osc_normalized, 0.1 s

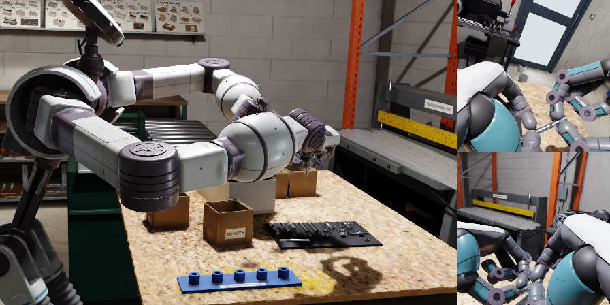R 740 -92 239, -4 61 -79, 78 52 36, 0, tips 24 46 132, 27 68 135, 9 55 79. L 730 -70 214, 24 -76 -60, -95 -32 2, 0, tips 25 -46 133, 28 -69 135, 9 -56 78. Base. Camera 481 -1726 615, 1 98 -21, 100 0 4

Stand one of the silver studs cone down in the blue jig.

[0.000, 0.000, 0.000, 0.000, 0.000, 0.000, 1.00, 0.000, 0.000, 0.000, 0.000, 0.000, 0.000, 0.000, 0.000, 0.000, 0.000, 0.000, 0.000, 0.000, 0.000, 0.000, 1.00, 0.000, 0.000, 0.000, 0.000, -0.010, 0.000, 0.000, 0.000, 0.000, 0.000, 0.000, 0.000]
